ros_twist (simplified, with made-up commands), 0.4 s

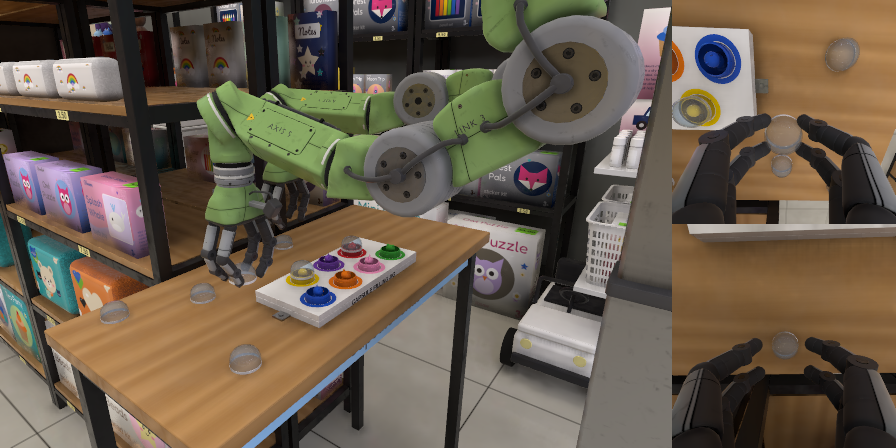R 606 -57 73, 2 -1 -100, -1 100 -1, 47, tips 19 -31 147, 18 32 147, -18 31 147, -18 -31 147. L 439 218 88, 1 1 -100, -1 100 1, 28, tips 19 21 146, 18 -22 146, -18 -23 146, -18 21 146. Base. Camera -101 649 403, 59 -74 -33, -79 -62 -2

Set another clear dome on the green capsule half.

right_twist: {linear: {x: 0.021, y: 0.002, z: -0.030}, angular: {x: 0.01, y: -0.01, z: 0.00}}
right_gripper: {position: 0.047}
right_thumb: {thumb_x: 0.000, thumb_y: 0.000, thumb_z: 0.000}
right_index: {index_x: 0.000, index_y: 0.000, index_z: 0.000}
right_middle: {middle_x: 0.000, middle_y: 0.000, middle_z: 0.000}
right_ring: {ring_x: 0.000, ring_y: 0.000, ring_z: 0.000}
left_twist: {linear: {x: -0.138, y: -0.168, z: -0.012}, angular: {x: 0.00, y: 0.00, z: 0.00}}
left_gripper: {position: 0.013}
left_thumb: {thumb_x: 0.000, thumb_y: 0.000, thumb_z: 0.000}
left_index: {index_x: 0.000, index_y: 0.000, index_z: 0.000}
left_middle: {middle_x: 0.000, middle_y: 0.000, middle_z: 0.000}
left_ring: {ring_x: 0.000, ring_y: 0.000, ring_z: 0.000}
cmd_vel: {linear: {x: 0.000, y: 0.000}, angular: {z: 0.000}}
